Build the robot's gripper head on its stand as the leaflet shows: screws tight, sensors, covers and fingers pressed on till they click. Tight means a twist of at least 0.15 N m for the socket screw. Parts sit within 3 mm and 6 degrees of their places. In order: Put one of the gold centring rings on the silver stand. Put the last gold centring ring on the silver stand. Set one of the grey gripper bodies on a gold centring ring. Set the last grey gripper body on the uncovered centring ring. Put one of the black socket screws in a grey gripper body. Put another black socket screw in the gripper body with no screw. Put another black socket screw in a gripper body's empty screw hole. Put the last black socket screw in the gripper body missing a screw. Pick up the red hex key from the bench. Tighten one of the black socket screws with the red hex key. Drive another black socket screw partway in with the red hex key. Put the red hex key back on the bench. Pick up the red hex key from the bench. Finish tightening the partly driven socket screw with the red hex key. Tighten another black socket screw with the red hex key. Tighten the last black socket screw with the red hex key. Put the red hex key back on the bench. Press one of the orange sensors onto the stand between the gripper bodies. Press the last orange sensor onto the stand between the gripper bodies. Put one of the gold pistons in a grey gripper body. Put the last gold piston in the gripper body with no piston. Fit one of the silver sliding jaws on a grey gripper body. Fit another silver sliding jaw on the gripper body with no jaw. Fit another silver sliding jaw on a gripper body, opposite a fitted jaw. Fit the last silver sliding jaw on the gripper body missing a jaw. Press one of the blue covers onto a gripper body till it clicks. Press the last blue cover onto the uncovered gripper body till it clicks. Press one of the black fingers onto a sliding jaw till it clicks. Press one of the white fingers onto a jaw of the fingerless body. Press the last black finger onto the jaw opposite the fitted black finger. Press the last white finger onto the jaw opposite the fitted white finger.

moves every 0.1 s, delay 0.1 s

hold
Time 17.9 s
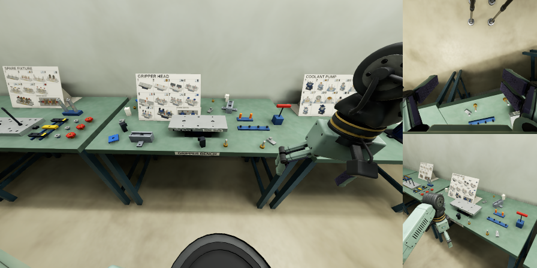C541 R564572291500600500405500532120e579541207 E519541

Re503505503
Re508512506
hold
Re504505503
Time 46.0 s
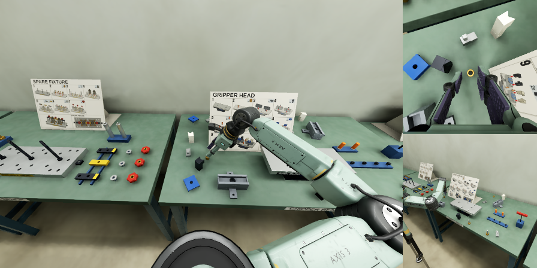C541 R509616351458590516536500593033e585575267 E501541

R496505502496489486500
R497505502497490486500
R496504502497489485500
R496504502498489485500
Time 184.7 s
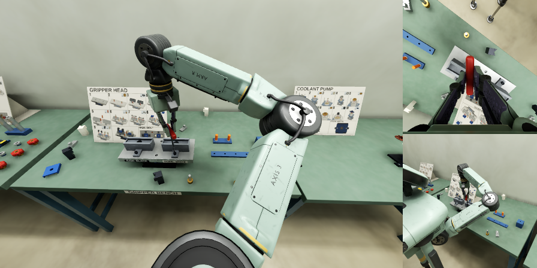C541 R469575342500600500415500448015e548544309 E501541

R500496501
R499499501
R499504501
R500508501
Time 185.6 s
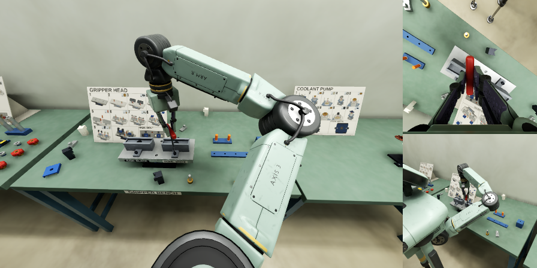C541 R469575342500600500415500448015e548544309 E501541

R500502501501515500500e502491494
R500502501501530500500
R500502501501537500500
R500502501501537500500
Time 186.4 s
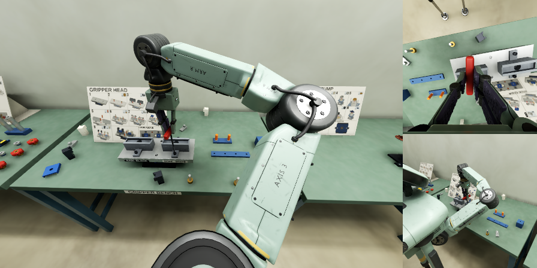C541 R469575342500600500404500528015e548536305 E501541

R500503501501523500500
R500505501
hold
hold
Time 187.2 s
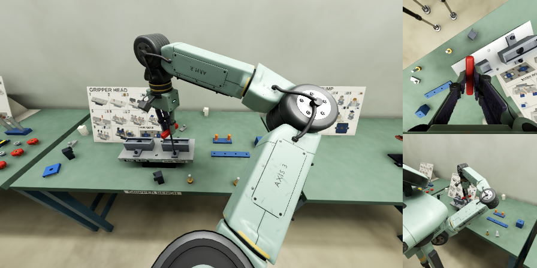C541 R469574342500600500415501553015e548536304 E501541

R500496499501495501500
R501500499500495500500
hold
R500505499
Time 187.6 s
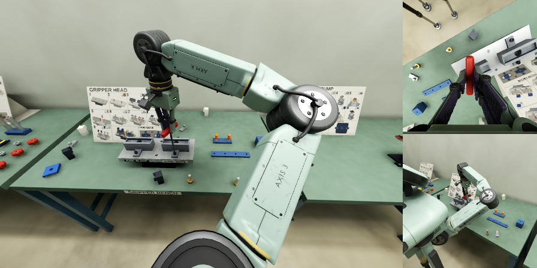C541 R469573342500600501413500549015e548536304 E501541

R500508499500499500500
R500506500
R500503500
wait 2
R500503500499521500500
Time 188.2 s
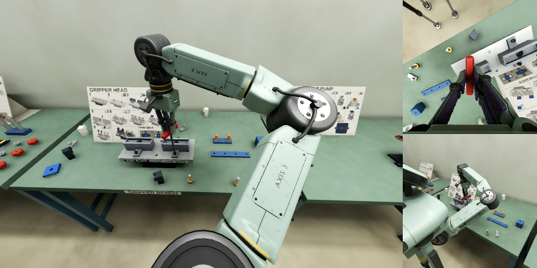C541 R469575342500600501412500548015e549537305 E501541

R500503501499543500500e500497498
R500502500500552500500e501500499
R500502500500552500500e501502501
R500502500500552500500e501502501
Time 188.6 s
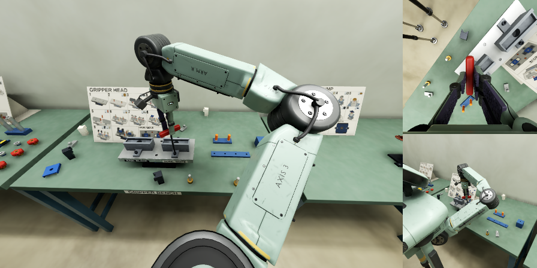C541 R469575342500600501445500584015e549536304 E501541

R500502500500552500500e501499499
R500502500500552500500e501502500
R500502500500553501500e501501499
R500502500500552500500e501501500
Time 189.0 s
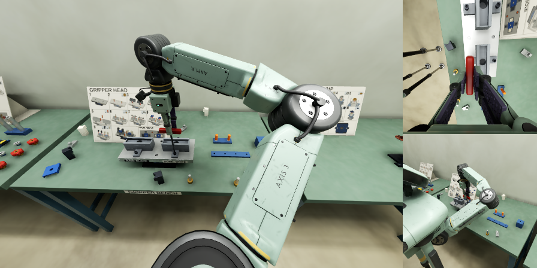C541 R470575342500600501518499598015e549536304 E501541

R500501500500552500500e501502501
R500501500500553500500e501499499
R500501500500552500500e501498498
R500501500500552500500e500496497
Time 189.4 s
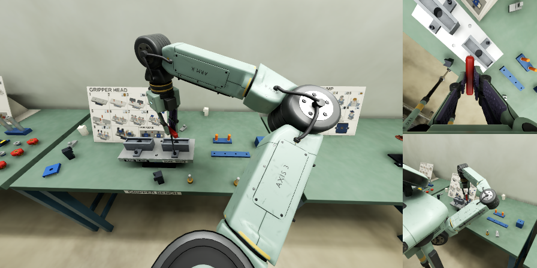C541 R470575341500600500587500549015e549536304 E501541

R500501500500551500500e500500500
R500501500500552500500e501505503
R500500500500551500500e500501501
R499500500500551500500e500502501
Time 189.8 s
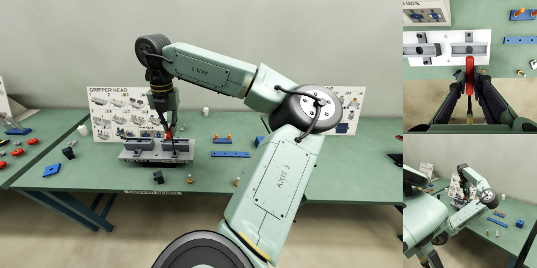C541 R470575341500600500597500475015e549536304 E501541

R499500500500551500500e499496498
R499500500500553500500e500498499
R500500500500552500500e500498499
R500500500500551500500e500500500
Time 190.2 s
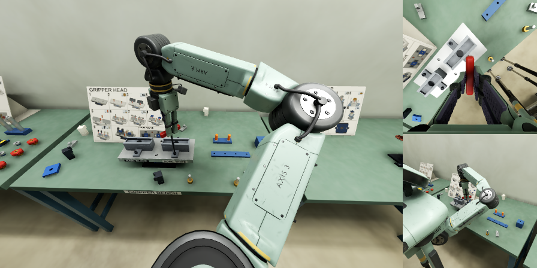C541 R470575341500600500560500420015e549535303 E501541

R500500500500548500500
R500500500500538500500e499488492
R500499500500525500500
R500496500500512500500
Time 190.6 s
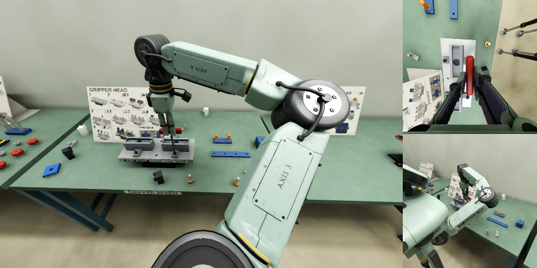C541 R469575341500600500496500400015e549532302 E501541

R500493500500500500500
R500494500500478500500
R500498500500457500500
R500500500500446500500e501526517
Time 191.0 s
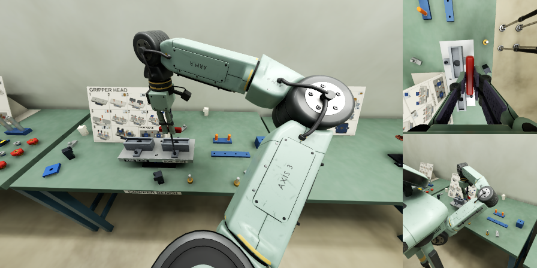C541 R469573341500600500499500400015e548532302 E501541

R500500500500444500500e500521514
R500500500500445499500
R500500500501446499500
R500501500500444500500e500509505
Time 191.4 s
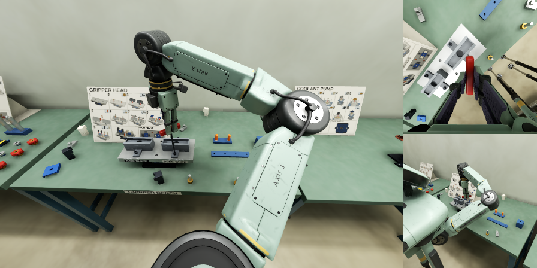C541 R470573341500600500572500430015e548541308 E501541

R501500500500445500500e501499499
R501499500500445500500e500500500
R500500500500445500500e500499499
R500500501500446500500e500500500
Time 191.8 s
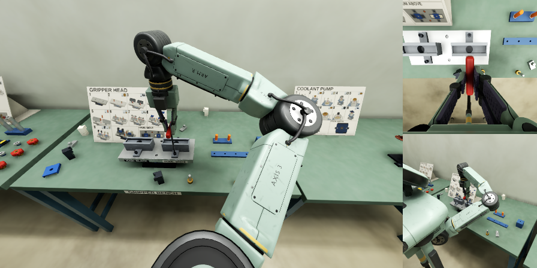C541 R470573341500600500600500506015e548544309 E501541

R500500501500445500500e500500500
R500499500500444500500e500499500
R500500500500445500500e499501501
R500500500500445500500e500499499
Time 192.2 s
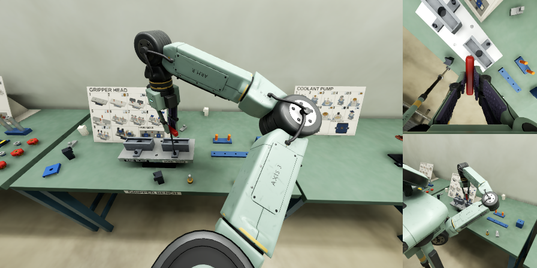C541 R470573342500600500564500577015e548543309 E501541

R500500500500444500500e499501501
R500499500500445500500e499500501
R499500500500445500500e500498500
R499500500500445500500e499500501
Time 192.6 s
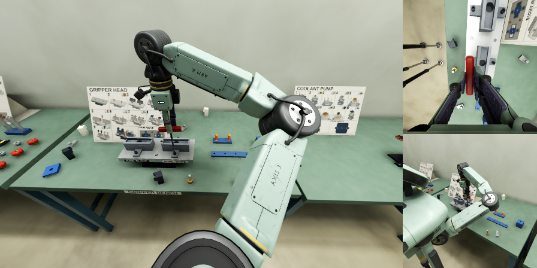C541 R470573342500600500477500597015e548543309 E501541

R500500500500445500500e500499499
R500500500500446500500e500500500
R500499500500445500500e500500500
R499499500501444500500e500499500
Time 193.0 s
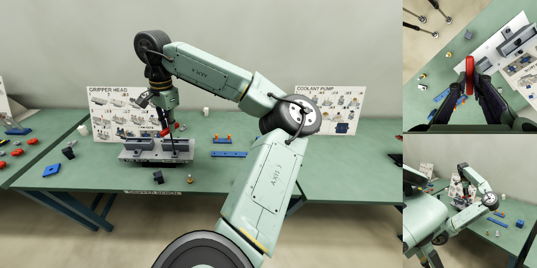C541 R470573342500600500419500559015e548543309 E501541

R499500500501444500500e499501501
R500500500500444500500e500504502
R500500500500448499500e500498499
R500501500500467499500e501494497
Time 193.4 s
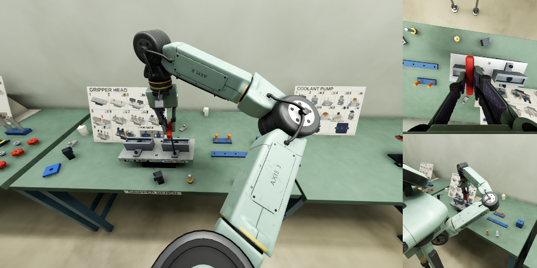C541 R469573342500600500404500470015e548544309 E501541

R500503499500488500500
R500504500
R500505500
hold
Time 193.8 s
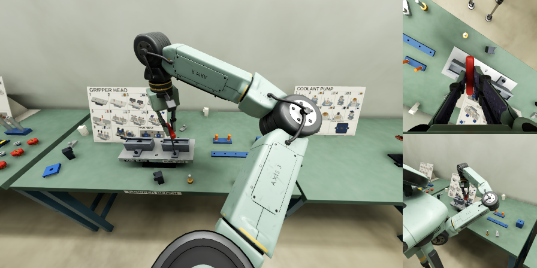C541 R469574341500600500412500452015e548544309 E501541

hold
hold
R500500500500522500500
R500500501500544500500e502480487
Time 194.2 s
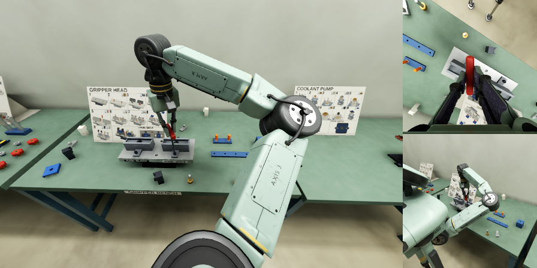C541 R469575341500600500410500456015e548542308 E501541

R500500500500552500500
R500500500500552500500e501488492
R500500500500553500500e500495497
R501500501500553500500e500499499
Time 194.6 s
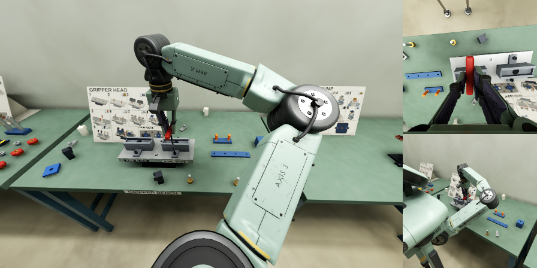C541 R469575342500600500402500522015e549536304 E501541

R501500500500552500500e501501500
R501500500500552500500e501499499
R500500500500554500500e500500500
R500500500500554500500e500499499
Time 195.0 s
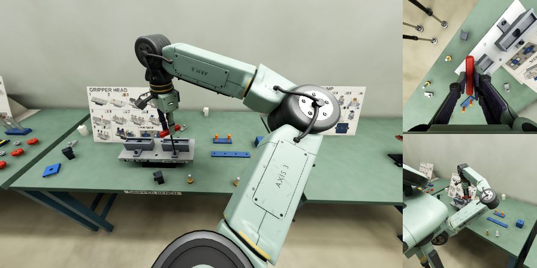C541 R470575342500600500455500589015e549536304 E501541

R500500500500553500500e500499500
R500500500500553500500e501501500
R500500499500553500500e500498498
R500500499500554500500e501500500
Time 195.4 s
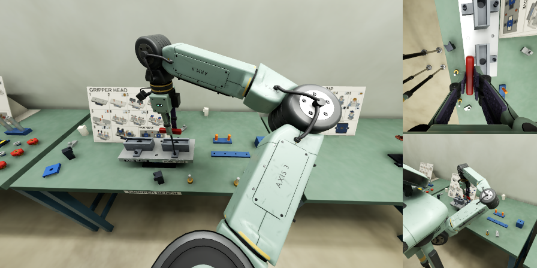C541 R470575342500600500522500598015e549536304 E501541

R500500500500553500500e501499499
R500500500500552500500e500500500
R500500500500553500500e500504502
R500500500500553500500e500502501
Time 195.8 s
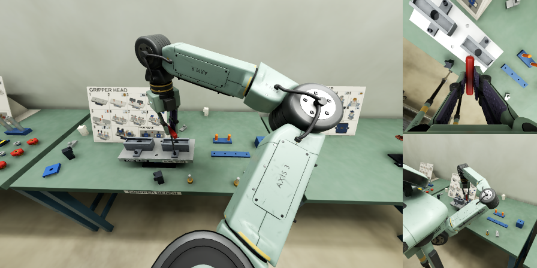C541 R470575341500600500585500552015e549535303 E501541

R500500500500554500500e500500500
R500500499500554500500e501500500
R500500499500553500500e500497498
R500500500500553500500e500500500
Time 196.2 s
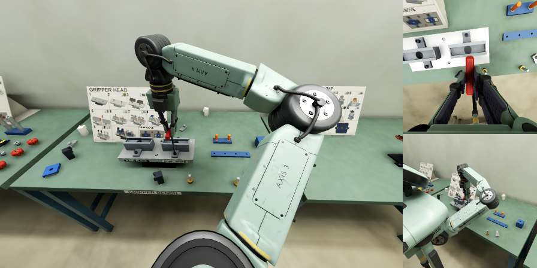C541 R470575341500600500597500475015e549536304 E501541

R499500500500553500500e499499500
R499500500500554500500e499499500
R500500500500553500500e499492495
R500500500500550500500e500496497
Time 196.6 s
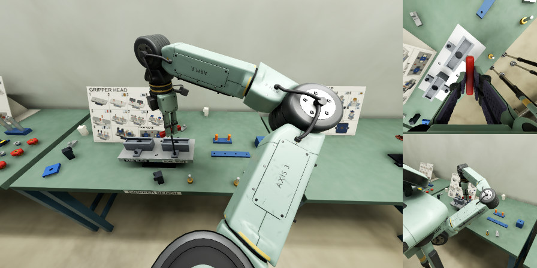C541 R469575341500600500550500413015e549535303 E501541

R500500500500539500500e500498499
R500499500500524500500
R500496500500512500500
R500494500500500500500
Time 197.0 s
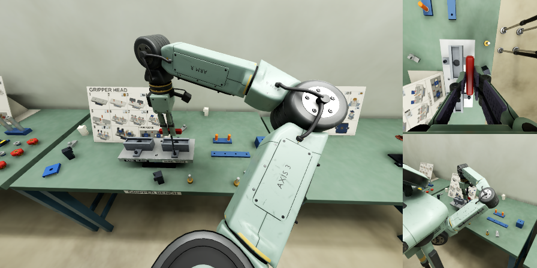C541 R469575341500600500495500400015e549533302 E501541

R500494500500478500500
R500498500500457500500e500521514
R500500500500447500500e500521514
R500500500500445500500
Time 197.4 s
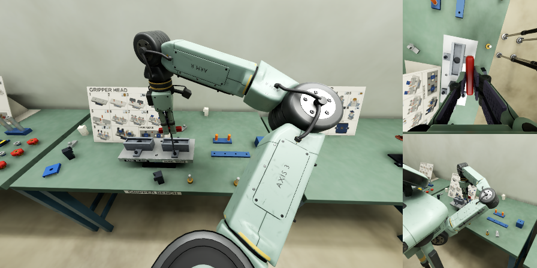C541 R469573341500600500534500406015e549539306 E501541

R501500500500445499500
R501500500500445499500e499508505
R500500501500445500500e500502501
R500499500500445500500e501500500
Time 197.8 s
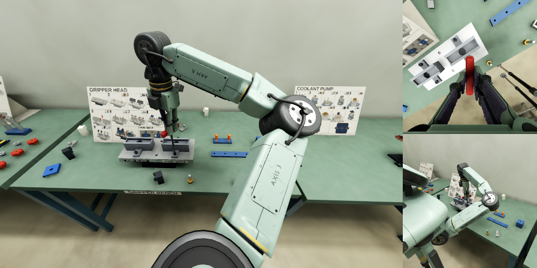C541 R470573341500600500587500451015e548543309 E501541

R500500500500445500500e501499499
R500500500500446500500e500501500
R500500500500445500500e501500499
R500499501500445500500e501501500
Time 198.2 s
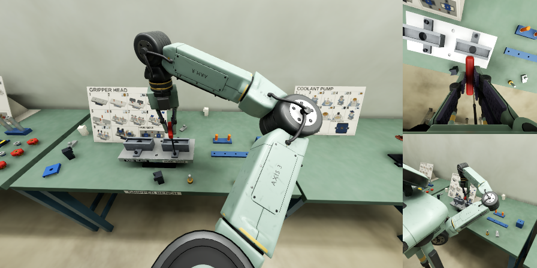C541 R470573341500600500595500531015e548543309 E501541

R500499500500446500500e500500500
R500500500500445500500e500498499
R500500500500444500500e500501501
R500500500500444500500e500499500
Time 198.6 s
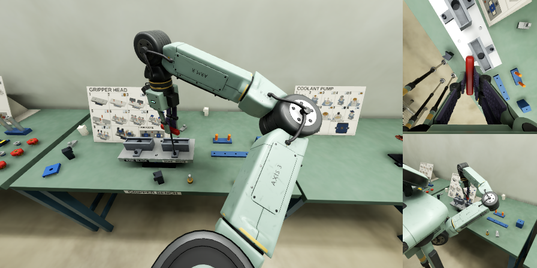C541 R470573341500600500543500590015e548543309 E501541

R500500501500444500500e500501500
R500499500500445500500e500500500
R499499500500446500500e500499500
R499500500500445500500e499501501
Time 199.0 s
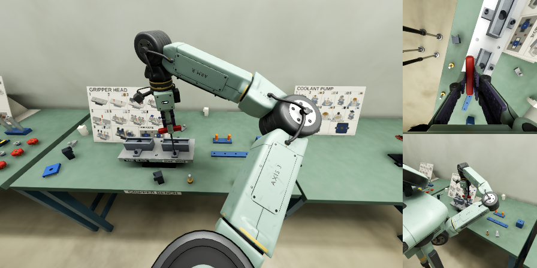C541 R470573342500600500463500593015e548543309 E501541

R500500500500444500500e500499499
R500500500500445500500e500500500
R500499500500444500500e500499500
R499500500500444500500e500498500
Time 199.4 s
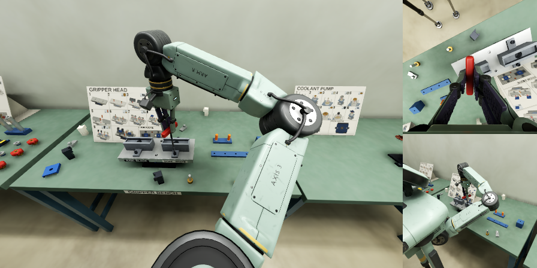C541 R469573342500600500404500527015e548543309 E501541

R500500500500444500500e500502501
R500500499501449500500e499504502
R500501499501467500500e500499499
R500503500500488499500e501493496
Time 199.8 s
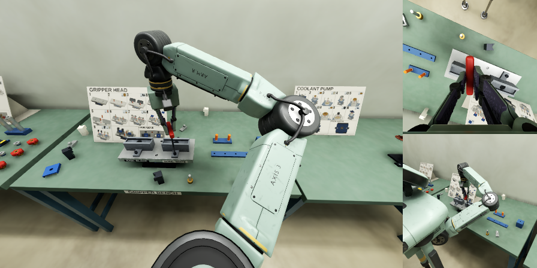C541 R469573342500600500409500458015e548544309 E501541

R500504500
R500505500500500500500
hold
hold
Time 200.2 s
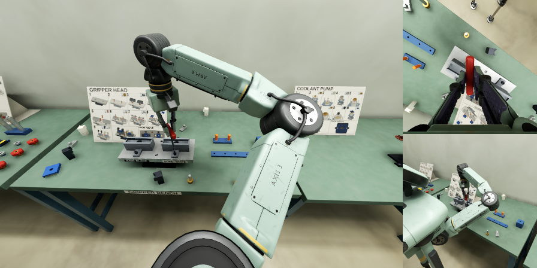C541 R469575341500600500415500448015e548543308 E501541

hold
R500500500500522500500
R500500500500544500500
R500500500500553500500e501475484
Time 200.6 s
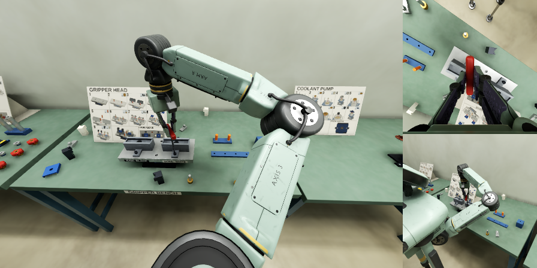C541 R469575341500600500409500459015e548542308 E501541

R500500500500552500500e500486491
R500500500500553500500e501495496
R500500501500553500500e500500500
R501500500500554500500e500504503
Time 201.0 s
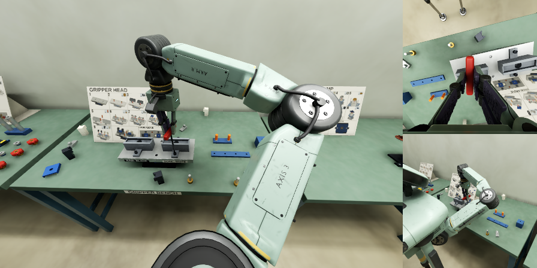C541 R469575342500600500411500545015e549535304 E501541

R501500500500553500500e501502501
R501500500500553500500e500500500
R500500500500553500500e500501500
R500500500500553500500e500497498
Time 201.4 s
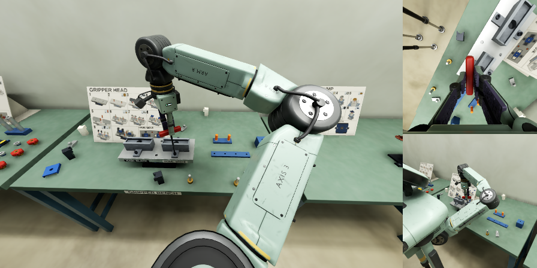C541 R470575342500600500460500592015e549536304 E501541

R500500500500553500500e500499500
R500500500500554500500e500499499
R500500500500552500500e500499499
R500500499500553500500e501501500
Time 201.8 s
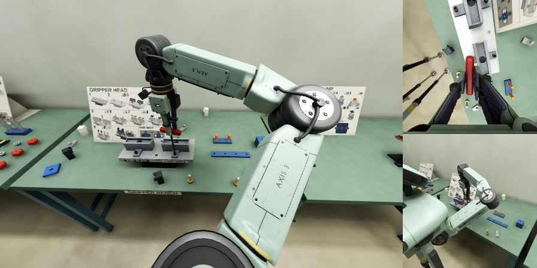C541 R470575342500600500546500589015e549535303 E501541

R500500499500554500500e501498499
R500500500500554500500e500500500
R500500500500554500500e500504502
R500500500500554500500e500501500
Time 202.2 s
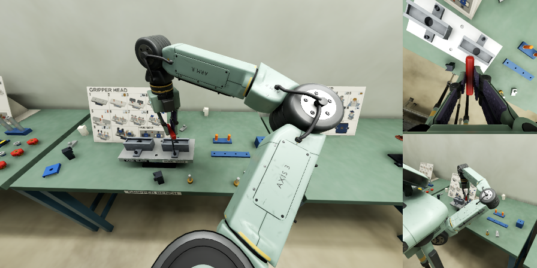C541 R470575341500600500596500529015e549536304 E501541

R500500500500554500500e500501501
R500500500500553500500e500499500
R500500500500554500500e500499500
R500500500500553500500e500500500
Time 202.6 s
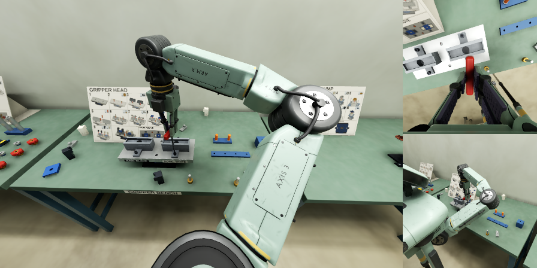C541 R470575341500600500588500452015e549536304 E501541

R500500500500553500500e500497498
R499500500500546500500e499499500
R499500500500541500500e499500501
R500500500500533500500
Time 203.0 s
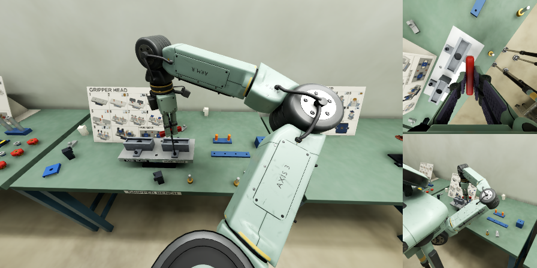C541 R469575341500600500533500406015e549536304 E501541

R500500500500525500500
R500500500500516500500
hold
hold
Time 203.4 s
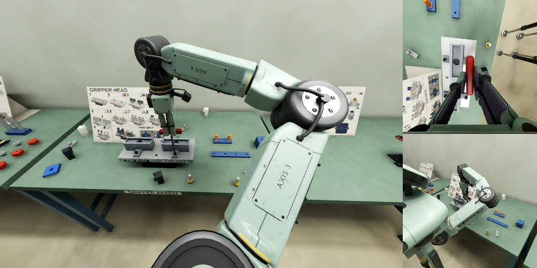C541 R469575341500600500504500400015e548533302 E501541

R501500500500493501500e502507503
R501499500501486501500
R500495500500489500500
R499492500500492499500
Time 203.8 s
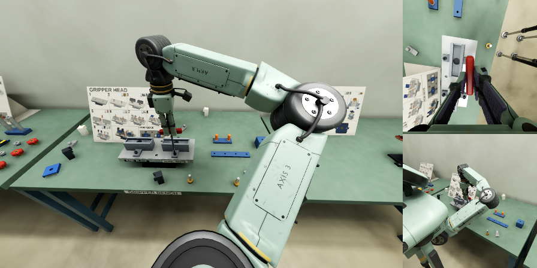C541 R470575341499600500514500401015e549535303 E501541

R500493500501477499500
R500496500500458500500
R501499500500449500500e499525516
R500499500500447500500
